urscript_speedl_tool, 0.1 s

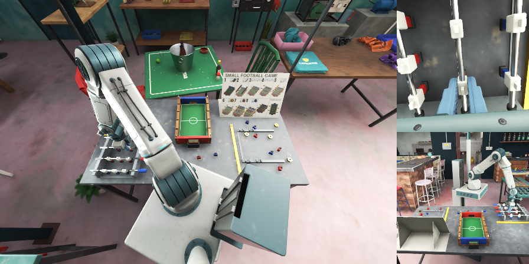R -413 758 401, 0 100 0, 1 0 100, 13. Base. Head -67 56. Camera 813, 0 83 56, 100 0 0

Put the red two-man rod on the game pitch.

speedl(in_tool([0.001, 0.000, -0.069, 0.00, 0.00, 0.00]), a=5)
rq_move(239)
set_base([0.000, 0.000, 0.00])
set_head([0.00, 0.00])
